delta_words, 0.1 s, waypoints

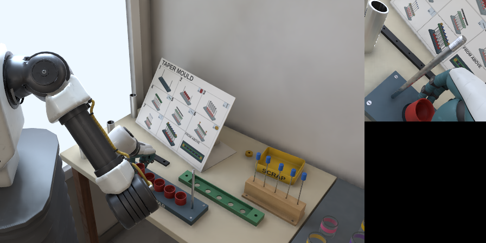R -136 889 1015, 0 100 0, 49 0 87, 31, tips 15 23 125, 24 69 126, 6 69 126, -10 42 56, -22 42 51. Base. Camera 1729, 1 56 83, 100 -1 0

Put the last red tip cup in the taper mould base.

R down 1 away 1 tipaway 0 close 14t501512497i499494498m500495498r500499501l500500500 B500500500
